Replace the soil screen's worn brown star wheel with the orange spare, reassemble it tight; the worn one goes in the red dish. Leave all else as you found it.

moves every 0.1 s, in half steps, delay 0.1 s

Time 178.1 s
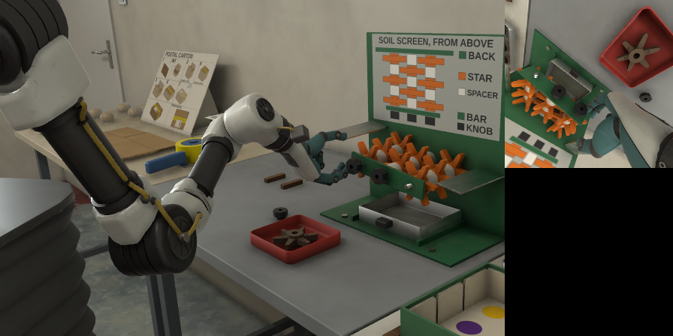C517 R534576521582500557500600500048t515517624i523581626m506577625r490541565l479539560e455577434

R516464474i500492499
R527472458
R534494448i502499500
R532512452i501502501
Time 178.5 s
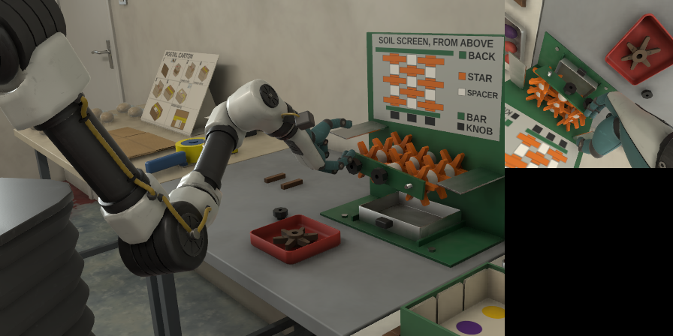C517 R537570517582500557500600501043t515517624i523572624m505576625r490541566l479539560e460576431

R527528466i500504501
R517538483m502508502
R506540501i500503500m501510503
R495536514m501512503
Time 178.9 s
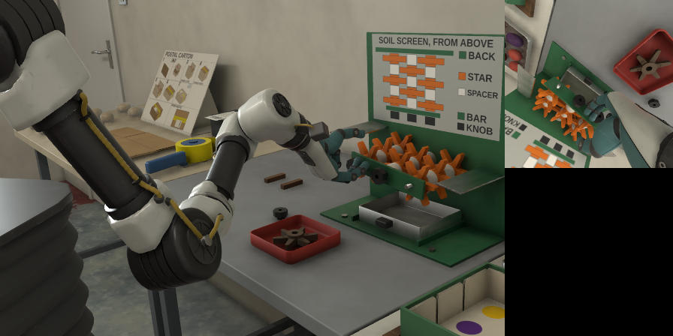C517 R542574510582500557500600500041t515517624i523576625m507570623r490541566l479539560e465576422

R481524528m500510502
R470514541m499506501
R467502546m498501500
R467492543m498497500
